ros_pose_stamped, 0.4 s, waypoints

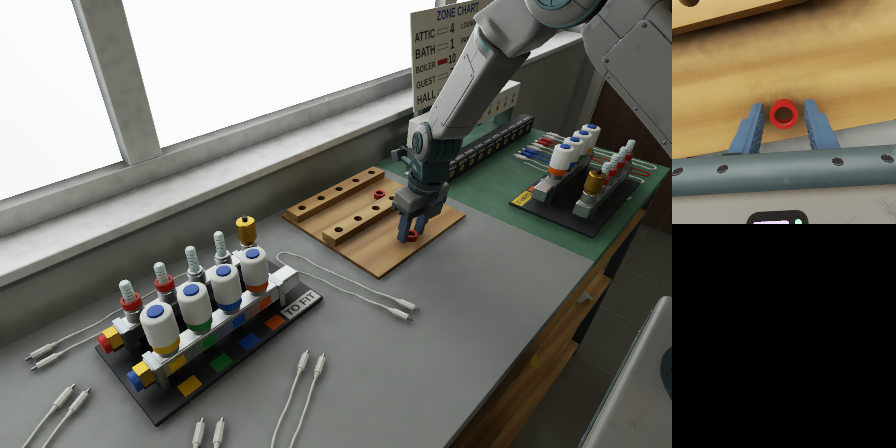R 596 -135 25, 15 -2 -99, -14 -99 0, 40. Base. Camera 189 502 571, 57 -58 -58, -71 -70 0
pose: {position: {x: 0.5956, y: -0.1347, z: 0.0246}, orientation: {x: 0.995, y: -0.070, z: 0.076, w: 0.005}}
gripper: {position: 0.0397}
base: {forward: 0.0000, left: 0.0000, turn_left: 0.000}

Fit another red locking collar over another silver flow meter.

pose: {position: {x: 0.5962, y: -0.1322, z: 0.0409}, orientation: {x: 0.995, y: -0.070, z: 0.076, w: 0.005}}
gripper: {position: 0.0214}
base: {forward: 0.0003, left: 0.0000, turn_left: 0.000}
